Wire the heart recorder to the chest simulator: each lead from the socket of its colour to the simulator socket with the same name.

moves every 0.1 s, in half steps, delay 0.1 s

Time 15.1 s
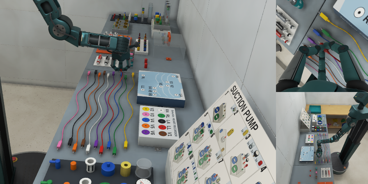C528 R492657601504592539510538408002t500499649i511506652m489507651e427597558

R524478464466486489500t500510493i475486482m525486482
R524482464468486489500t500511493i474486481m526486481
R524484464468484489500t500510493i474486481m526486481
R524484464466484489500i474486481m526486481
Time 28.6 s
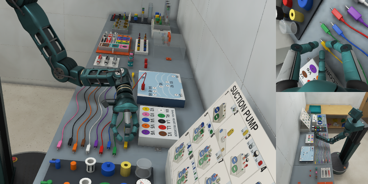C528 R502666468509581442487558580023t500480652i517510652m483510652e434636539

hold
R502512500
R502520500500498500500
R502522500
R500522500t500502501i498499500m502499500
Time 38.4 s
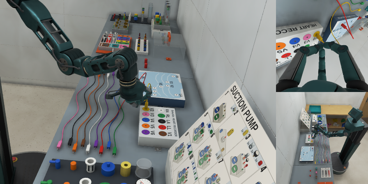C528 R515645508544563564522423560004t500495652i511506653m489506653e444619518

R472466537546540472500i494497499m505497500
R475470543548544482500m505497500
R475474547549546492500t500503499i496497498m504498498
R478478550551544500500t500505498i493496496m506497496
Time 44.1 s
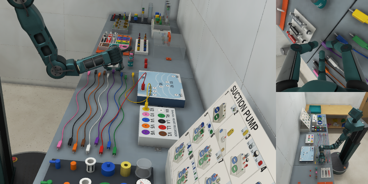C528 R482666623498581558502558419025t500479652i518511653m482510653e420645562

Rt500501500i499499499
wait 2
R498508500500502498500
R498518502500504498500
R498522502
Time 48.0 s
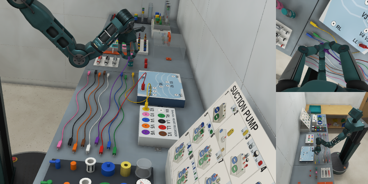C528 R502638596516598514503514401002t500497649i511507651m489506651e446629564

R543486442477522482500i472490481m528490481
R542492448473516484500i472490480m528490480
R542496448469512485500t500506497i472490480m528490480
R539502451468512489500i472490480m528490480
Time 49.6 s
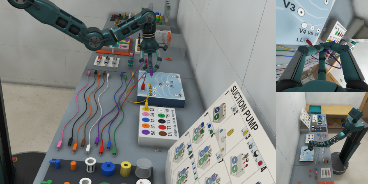C528 R528640562511575435493435424003t500497649i511507651m489506651e461610572

R516528473501472516500t500502499i471492480m529492480
R515536469502478510500i471492480m529492479
R514542471501486504500t500514491i476486484m524486483
R511540478
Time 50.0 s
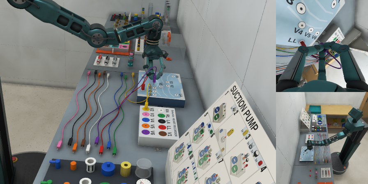C528 R531647555512576436514435425003t500497649i511507651m489506651e464606569

R506532485t500513491
R503516493i476486483
R500506498
hold
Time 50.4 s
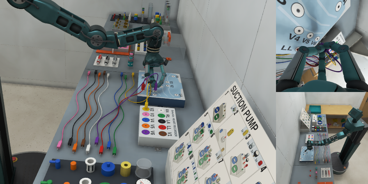C528 R533653552513576436517435426001t500500647i511507651m489506651e463607567

hold
R500506500500498500500
R500512498
R500512498
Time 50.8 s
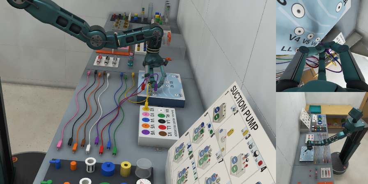C528 R533654552514576437517435426001t500500647i511507651m489506651e463608567

R500508500
R500506500
R500508500
R500510500
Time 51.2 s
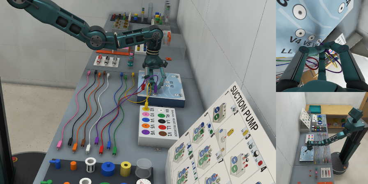C528 R533656552514576437517435426001t500500647i511507651m489506651e463608566

R498508500
R498506500
R500506500
hold
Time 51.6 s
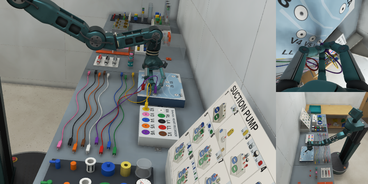C528 R533657552514576437517435426001t500501647i511507651m489506651e463608567

hold
R500510498
R500514498
R499518496
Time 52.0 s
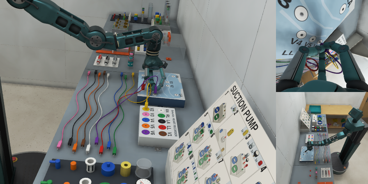C528 R533657552514576436517435426001t500501646i512507651m489506651e463608567

R501520496
R499520496
R499524496
R501528494
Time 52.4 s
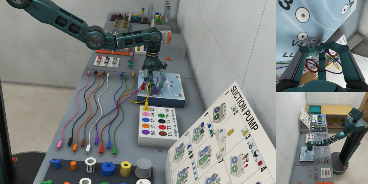C528 R533659552514576436517435426002t500502646i511507651m489506651e463608567

R501528494
R501528492
Rt500507496
hold
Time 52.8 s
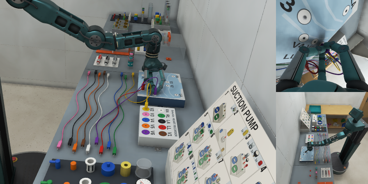C528 R533660552515576436517435426003t500503645i511507651m489506651e463608567

R501518494
hold
R501514494
R499508496m524486483
R500504498t500500499i482490488m518490488
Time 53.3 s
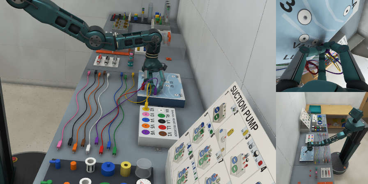C528 R533660552514576436517435426003t500503645i511507651m489506651e463608567

R500500500t500488504i495497497m505497497
Rt500480507i504502501m496502501
R500500500t500480507i505503501m495503501
Rt500489503i505503501m495503501
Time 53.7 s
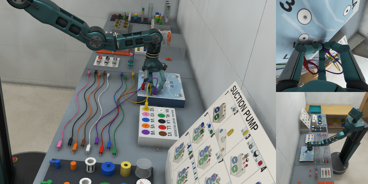C528 R533660552514576437517435426011t500489650i514508652m487508652e463609567

R498500500t500492503i503502501m496502501
R499500504t500492503i501500500m499501500
R498496511t500491503
R495488519t500490503
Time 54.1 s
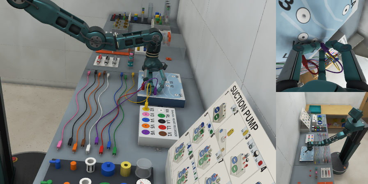C528 R533659552514576436517435426020t500485651i517510653m483510652e463609567

R491480530502500500500
R484468541506500501500t500494502
R480458550510504500500t500501500
R474456553512514500500t500504499
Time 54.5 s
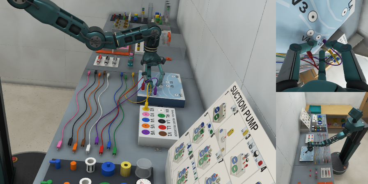C528 R530654559514578439517438424026t500475654i517510652m483510652e462610569

R470460552512524498500t500505498
R470468541511530492500t500503499
R473478533510530486500
R476484524511526480500
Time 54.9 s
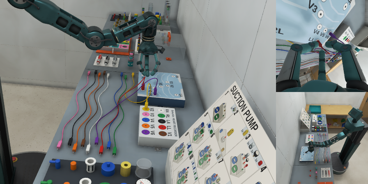C528 R524646569507583444501444417023t500480652i517510652m483510652e460611573

R477486520516518475500
R477488518522508474500
R477488518527502477500
R474488516532496483500
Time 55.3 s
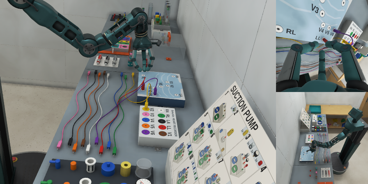C528 R519643574517588455483458411023t500480652i517510652m483510652e454620572

R474490516535492488500
R472492517536492494500
R469492521536492500500
R460492527537492504500
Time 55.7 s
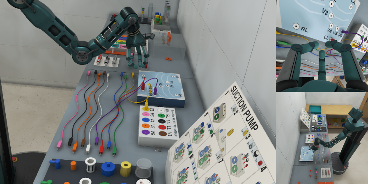C528 R514641579525595480485483403023t500480652i517510652m483510652e448627566

R451494532536494508500
R443498538533492515500
R438502541532490519500
R434508539529486517500
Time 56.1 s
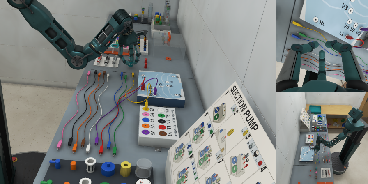C528 R502640587519598506491507401023t500480652i517510652m483510652e444631562

R430514540527482516500
R422524543525482514500
R418534544523484514500
R424540541528492512500
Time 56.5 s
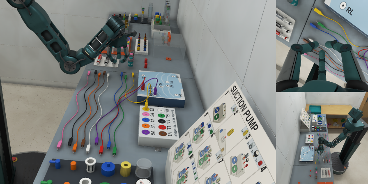C528 R486644597506596526501526403023t500480652i517510652m483510652e436637560

R431544536534502507500
R434552531537506504500
R438560529535506502500
R449562525527504504500
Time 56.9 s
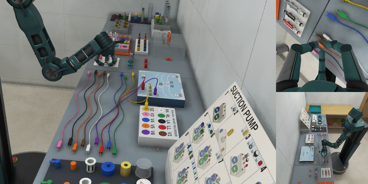C528 R471654605502587549499549413023t500480652i517510652m483510652e417646558

R463558520519502503500
R476546514
R485534509
R494520503
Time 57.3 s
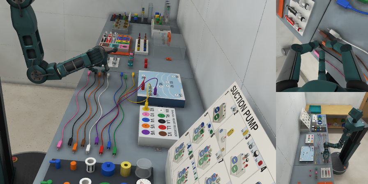C528 R464665609502581558497558419023t500480652i517510652m483510652e401650557

hold
R500500500
hold
R500500500500502500500
R502508502502502500500
R503516504
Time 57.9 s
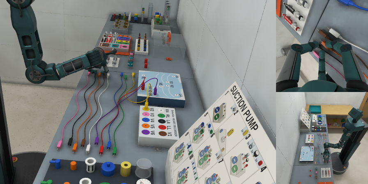C528 R463666609502581558497558419023t500480652i517510652m483510652e399650557

R503520504
R500520502t500503500i498499500m502499500
R500518500t500505500i496498500m504498500
R500514500t500505500
